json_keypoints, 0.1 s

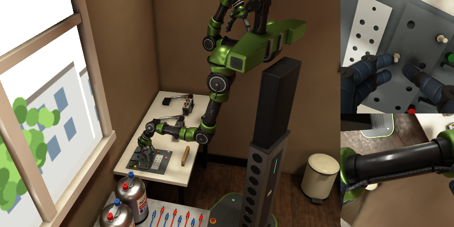R 276 -196 1626, 0 0 -100, 100 0 0, 126, tips 0 -75 146, 12 74 147, -12 74 147. L 509 407 911, -9 -1 -100, 68 73 -7, 12, tips 0 15 145, 12 -14 147, -12 -14 147. Base. Camera -663 1274 2261, 60 -56 -58, -71 -70 -5
{"right": {"points": [275.9, -196.1, 1746.0, 202.5, -196.1, 1626.3, 348.6, -196.1, 1625.8], "thumb": [0.0, -74.8, 145.6], "index": [11.5, 73.6, 146.7], "middle": [-11.5, 73.6, 146.7]}, "left": {"points": [519.9, 408.4, 1030.8, 520.3, 418.5, 910.2, 498.7, 395.2, 912.3], "thumb": [0.0, 14.9, 145.1], "index": [11.5, -14.2, 146.5], "middle": [-11.5, -14.1, 146.5]}, "base": [0.0, 0.0, 0.000]}

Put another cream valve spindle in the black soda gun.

{"right": {"points": [276.0, -196.3, 1746.0, 202.6, -196.2, 1626.2, 348.7, -196.3, 1625.8]}, "left": {"points": [519.3, 407.8, 1025.9, 519.7, 418.1, 905.2, 497.9, 394.5, 907.5], "thumb": [0.0, 15.1, 145.2], "index": [11.5, -13.7, 146.3], "middle": [-11.5, -14.2, 146.4]}, "base": [0.2, -0.1, -0.001]}
